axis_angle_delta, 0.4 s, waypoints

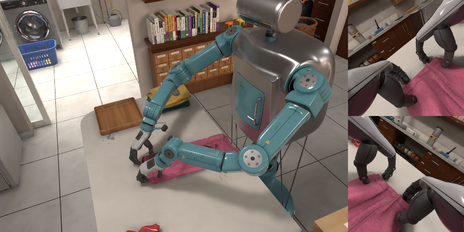R 608 -52 18, -8 20 -98, 98 20 -4, 43, tips 15 18 124, 21 76 125, 4 76 125. L 606 55 19, -8 -19 -98, -98 20 5, 43, tips 15 -18 125, 21 -76 126, 4 -76 125. Base. Camera 716 799 899, -23 -76 -61, -94 34 -7

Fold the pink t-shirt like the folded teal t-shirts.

right position: -0.1 0.0 -0.2; rotation: -0.15 0.97 -0.19 0.2; gripper: 3.8; thumb: 0.1 0.5 0.0; index: 0.0 -0.3 0.0; middle: 0.0 -0.1 0.0
left position: 0.0 0.0 -0.1; gripper: 4.0; thumb: 0.0 -0.2 0.0; index: 0.0 0.2 0.0; middle: 0.0 0.2 0.0
base: 0.0 0.0 0.0
